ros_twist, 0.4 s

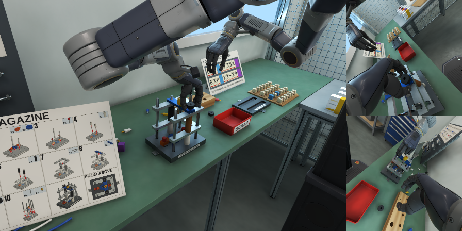R 458 -271 253, 0 1 -100, 2 100 1, 43, tips 15 18 124, 23 75 125, 6 76 125, -10 40 66, -22 39 59. L 370 -6 202, 0 1 -100, 4 100 1, 36, tips 15 -21 124, 23 -73 125, 6 -73 126, -10 -41 63, -21 -39 59. Base. Camera -118 569 608, 60 -61 -52, -69 -72 5

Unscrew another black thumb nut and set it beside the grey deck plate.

right_twist: {linear: {x: -0.001, y: -0.001, z: 0.000}, angular: {x: 0.00, y: 0.00, z: 0.00}}
right_gripper: {position: 0.043}
right_thumb: {thumb_x: 0.000, thumb_y: 0.000, thumb_z: 0.000}
right_index: {index_x: 0.000, index_y: 0.000, index_z: 0.000}
right_middle: {middle_x: 0.000, middle_y: 0.000, middle_z: 0.000}
right_ring: {ring_x: 0.000, ring_y: 0.000, ring_z: 0.000}
right_little: {little_x: 0.000, little_y: 0.000, little_z: 0.000}
left_twist: {linear: {x: 0.001, y: 0.000, z: 0.001}, angular: {x: 0.00, y: 0.01, z: -1.93}}
left_gripper: {position: 0.033}
left_thumb: {thumb_x: 0.000, thumb_y: -0.008, thumb_z: 0.000}
left_index: {index_x: 0.000, index_y: 0.005, index_z: 0.000}
left_middle: {middle_x: 0.000, middle_y: 0.005, middle_z: 0.000}
left_ring: {ring_x: 0.000, ring_y: 0.003, ring_z: 0.006}
left_little: {little_x: 0.000, little_y: 0.000, little_z: 0.000}
cmd_vel: {linear: {x: 0.000, y: 0.000}, angular: {z: 0.000}}
